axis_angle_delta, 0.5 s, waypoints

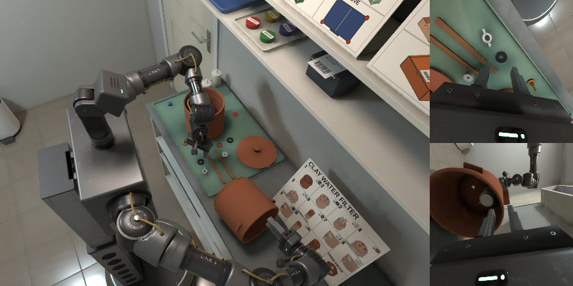R 510 -302 210, -27 96 -7, -2 7 100, 28. L 398 162 82, 0 0 -100, -67 74 0, 43. Base. Camera 152 -627 1317, 22 54 -81, 93 -36 1

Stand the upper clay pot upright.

right position: -1.3 4.7 -0.1
left position: 0.0 -0.1 -5.6
base: 0.0 0.0 0.0
